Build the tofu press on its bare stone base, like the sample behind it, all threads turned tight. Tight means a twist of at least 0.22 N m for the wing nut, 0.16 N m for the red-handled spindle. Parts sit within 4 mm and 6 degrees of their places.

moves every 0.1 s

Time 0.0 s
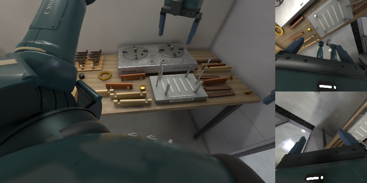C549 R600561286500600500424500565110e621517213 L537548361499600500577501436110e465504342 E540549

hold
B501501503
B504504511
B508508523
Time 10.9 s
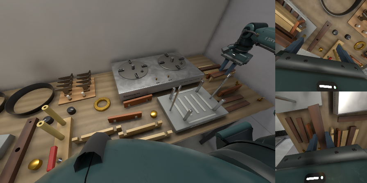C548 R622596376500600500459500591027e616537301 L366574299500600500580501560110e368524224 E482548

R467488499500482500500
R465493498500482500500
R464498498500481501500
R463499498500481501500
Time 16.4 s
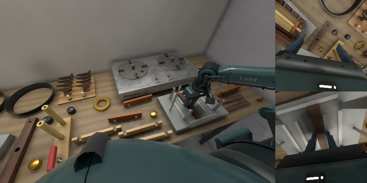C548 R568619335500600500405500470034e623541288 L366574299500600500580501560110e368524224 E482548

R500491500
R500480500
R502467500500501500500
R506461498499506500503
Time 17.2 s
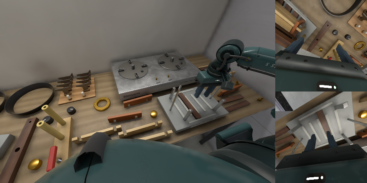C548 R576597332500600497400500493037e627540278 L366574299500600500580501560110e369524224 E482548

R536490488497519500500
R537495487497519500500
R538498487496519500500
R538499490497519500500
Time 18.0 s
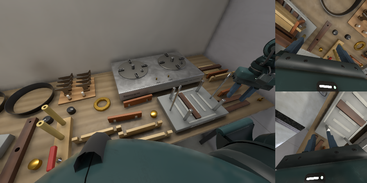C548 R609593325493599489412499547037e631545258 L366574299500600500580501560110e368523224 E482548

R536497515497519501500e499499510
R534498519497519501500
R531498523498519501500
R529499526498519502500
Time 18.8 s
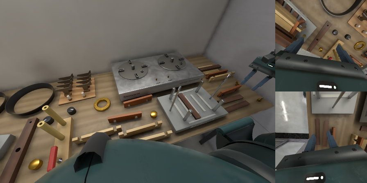C548 R635594345480597489451500587037e628540277 L366575299500600500580501560110e368524224 E482548

R518527520499518502500
R512534514500515502500
R507539507500509501500
R503535502500504500500
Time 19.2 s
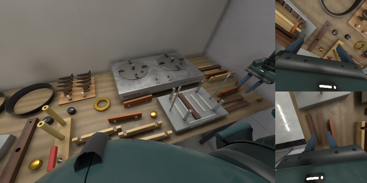C548 R640608351475596493471500596037e624540287 L366575299500600500580501560110e368524224 E482548

R501525501
R500514501
R500507500
hold
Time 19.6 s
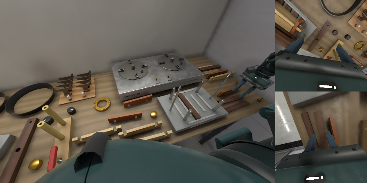C548 R640615351475596493472500596037e623541290 L366575299500600500580501560110e368524224 E482548

hold
hold
R500506500500500500506
R500513501
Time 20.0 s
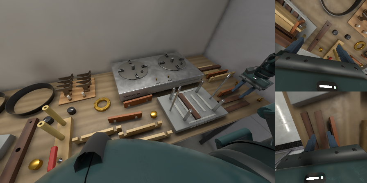C548 R640617351475596493472500596042e622541290 L366575299500600500580501560110e368524224 E482548

R499522501
R499528501
R500525500
R501517500
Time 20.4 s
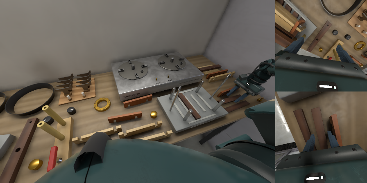C548 R640627351474596493472500596043e620544294 L366575299500600500580501560110e368524224 E482548

R501508500
hold
hold
R500499500500500499460
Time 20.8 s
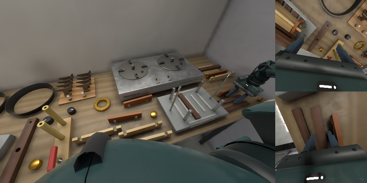C548 R640629351475596493472500596043e619545296 L366575299500600500580501560110e368524224 E482548

R500499500500500499460
R500500500500500500460
hold
hold
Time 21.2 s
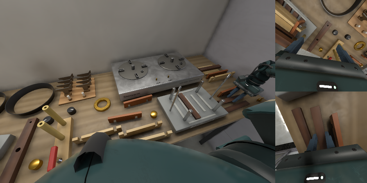C548 R640628351475597493472500596027e619545295 L366575299500600500580501560110e369524224 E482548

hold
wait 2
R499494500
R499486500
R500473500
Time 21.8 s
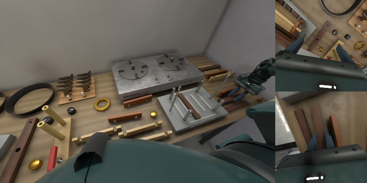C548 R640624351475597493472500596027e620544294 L366575299500600500580501560110e368524224 E482548

R500462500
R496454503500495500500
R492453506500489500500
R485459513500485500500
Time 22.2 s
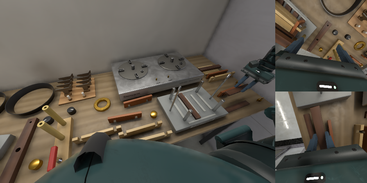C548 R638605353476597491462499593027e623540289 L366575299500600500580501560110e368524224 E482548

R478467520500482500500
R471477526499481500500
R467486528499481500500
R466491530500481500500
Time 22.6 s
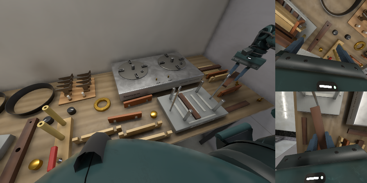C548 R625596364480597484438500578027e617537298 L366575299500600500580501560110e368524224 E482548

R466494531501481500500e473493533
R466495531500481500500
R466493530500481500500
R463494524500481500500
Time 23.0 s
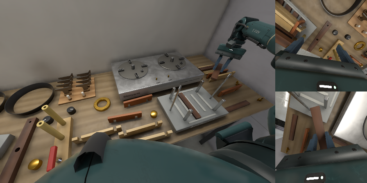C548 R610593376485597479418500558027e604535313 L366574299500600500580501560110e369524224 E482548

R462493516501481500500
R465493499500482500500
R469493484500484500500
R475493471500484501500
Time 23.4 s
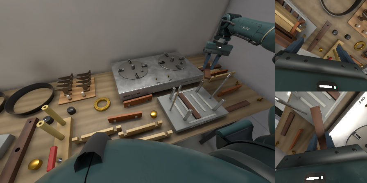C548 R596590375492597477406500535027e603533313 L366574299500600500580501560110e369524224 E482548

R478493463500482501500
R479494458500481501500
R479494457500481500500
R480495458499481500500
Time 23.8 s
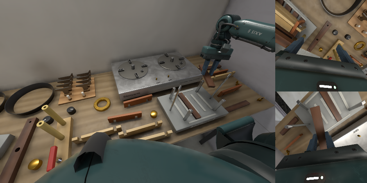C548 R587587357499597476400500507027e615533301 L366574299500600500580501560110e368524224 E482548

R480497458499481500500
R481506460499481501500
R483517462499481501500
R488531471499484500500
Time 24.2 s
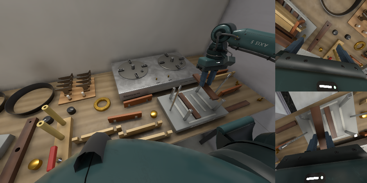C548 R580592341505597476402500479027e620535294 L366574299500600500580501560110e368524224 E482548

R492542483500487500500
R496547492500492500500
R499545498
R500536500e496501506
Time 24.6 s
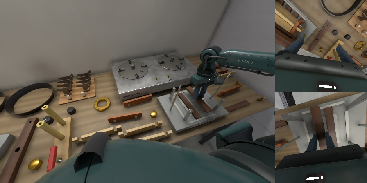C548 R578611338508597476405500470027e620538294 L366574299500600500580501560110e368524224 E482548

R500523500
R500512500
R500505500
R500501500
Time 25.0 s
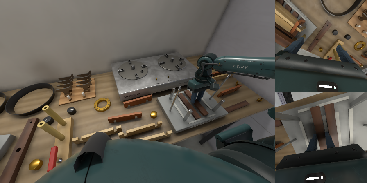C548 R578617338508597477405500470027e619539296 L366575299500600499580501560110e368524224 E482548

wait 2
R500500500
R500501500
R500504500
R500506500
R500507500
